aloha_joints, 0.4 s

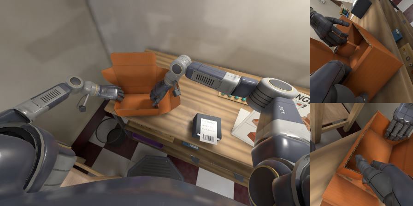R joints 20 73 -92 80 85 -68 -36, 460 -10 69, 3 -29 -96, -6 96 -29, 0, tips 64 96 80, 23 81 105, 5 84 111, -13 78 106, -31 68 91. L joints 76 69 -108 84 122 -51 -105, 458 260 32, 32 -13 -94, -4 99 -15, 3, tips 16 -42 121, 21 -60 125, 4 -60 125, -12 -60 121, -28 -62 109. Torso joints 605. Base. Head 6 59. Camera 100 7 631, 51 5 -86, 10 -99 0
[1.334, 1.210, -1.884, 1.469, 2.123, -0.887, -1.833, 0.03, 0.016, -0.042, 0.121, 0.021, -0.060, 0.125, 0.004, -0.060, 0.125, -0.012, -0.060, 0.121, -0.028, -0.062, 0.109, 0.352, 1.278, -1.600, 1.390, 1.485, -1.195, -0.630, 0.00, 0.064, 0.096, 0.080, 0.023, 0.081, 0.105, 0.005, 0.084, 0.111, -0.013, 0.078, 0.106, -0.031, 0.068, 0.091, 0.605, 0.000, 0.000, 0.000, 0.100, 1.032]

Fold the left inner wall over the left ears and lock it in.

[1.477, 1.059, -1.856, 1.455, 2.144, -0.898, -2.151, 0.00, 0.016, -0.054, 0.117, 0.020, -0.048, 0.120, 0.004, -0.051, 0.120, -0.013, -0.057, 0.120, -0.027, -0.061, 0.109, 0.337, 1.277, -1.611, 1.373, 1.479, -1.202, -0.625, 0.00, 0.065, 0.096, 0.079, 0.023, 0.082, 0.106, 0.005, 0.085, 0.112, -0.014, 0.080, 0.107, -0.031, 0.068, 0.091, 0.605, 0.000, 0.000, 0.000, 0.101, 1.032]
